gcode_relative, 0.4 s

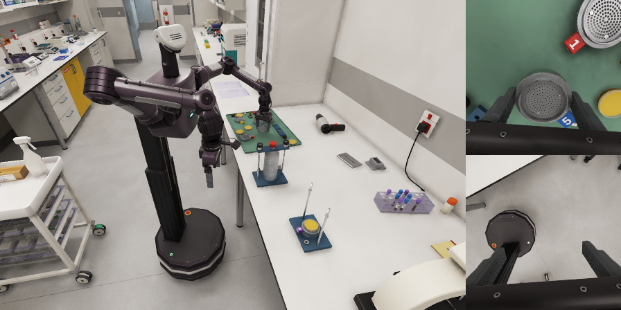R 324 -377 314, 0 0 -100, 0 -100 0, 110. L 475 434 59, 0 0 -100, -91 43 0, 75. Base. Camera 507 -1039 901, -13 80 -59, 99 16 -1

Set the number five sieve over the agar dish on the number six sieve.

T2 G91 G1 X8.9 Y-20.6 Z56.3 A0.1 B0.2 C25.6 S68.4
